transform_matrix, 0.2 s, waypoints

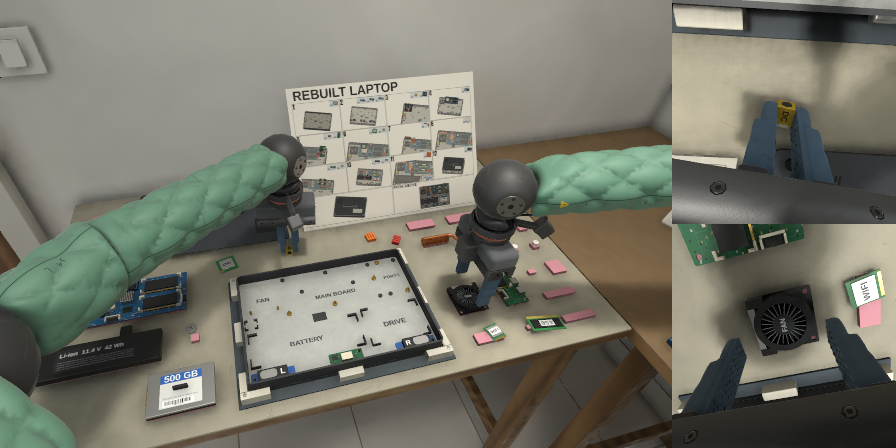R 704 -114 56, 0 0 -100, -100 1 0, 67. L 915 182 21, 0 0 -100, 18 98 0, 13. Camera 286 254 635, 72 -20 -66, -26 -97 1
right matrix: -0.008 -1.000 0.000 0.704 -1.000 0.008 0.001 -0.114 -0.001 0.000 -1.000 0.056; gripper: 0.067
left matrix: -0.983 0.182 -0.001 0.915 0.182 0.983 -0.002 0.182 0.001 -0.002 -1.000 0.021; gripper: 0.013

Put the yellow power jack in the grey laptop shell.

right matrix: -0.006 -1.000 0.005 0.705 -1.000 0.006 -0.001 -0.113 0.001 -0.005 -1.000 0.055
left matrix: -0.941 0.339 -0.002 0.905 0.339 0.941 -0.002 0.185 0.001 -0.003 -1.000 0.051; gripper: 0.008
